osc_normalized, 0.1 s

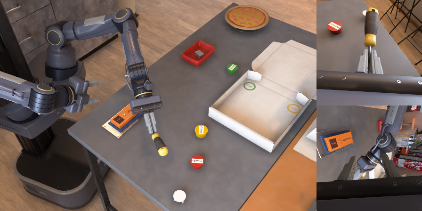R 482 -152 246, 26 81 -53, 16 50 85, 54. L 674 -130 95, 53 -66 -53, -74 -67 10, 5. Camera 1039 -833 1085, -29 61 -74, 92 39 -4

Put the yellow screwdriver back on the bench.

[0.000, 0.000, 0.000, 0.000, 0.000, 0.000, 0.02, 0.086, -0.088, -0.033, 0.055, 0.028, 0.181, 0.99]
